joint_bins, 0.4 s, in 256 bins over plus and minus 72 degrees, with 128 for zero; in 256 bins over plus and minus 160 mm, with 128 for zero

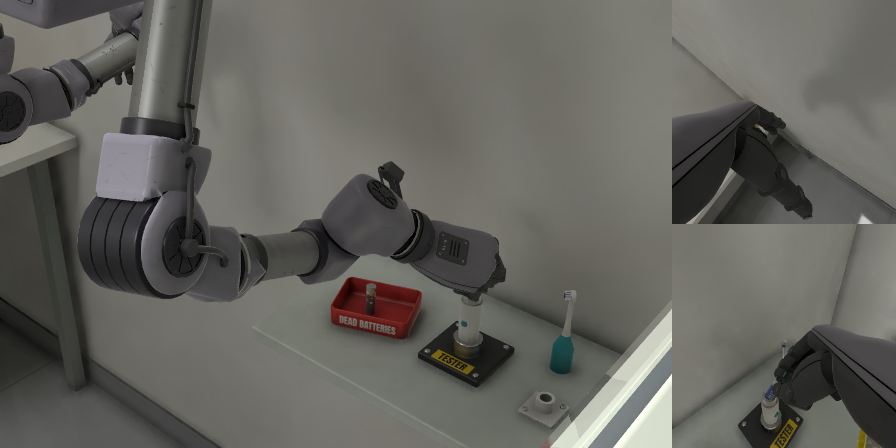R joints -38 15 106 -46 -34 122, 317 -388 156, 56 15 -81, 39 -91 11, 5, tips 15 35 124, 21 57 126, 5 53 125, -12 42 56, -28 40 51. L joints -11 -4 111 -38 -80 63, 375 346 196, 4 1 -100, -45 -89 -3, 96, tips 15 12 123, 26 -105 124, 5 -106 125, -16 -106 122, -40 -102 103. Torso joints 691. Base. Camera -555 -872 818, 66 55 -52, 64 -77 1

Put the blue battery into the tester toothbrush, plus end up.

136 120 134 142 109 92 0 128 128 128 128 128 128 128 128 128 128 128 128 128 128 128 128 128 128 128 128 128 255 128 128 128 128 128 128 128 128 128 128 128 128 128 128 128 128 128 128 128
